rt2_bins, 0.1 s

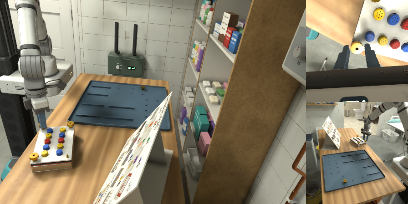R 268 -503 81, 0 0 -100, 59 -80 0, 31. Base. Camera 643 -1196 614, 4 86 -50, 99 1 10

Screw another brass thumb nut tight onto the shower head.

0 128 128 128 128 128 170 183 128 128 128
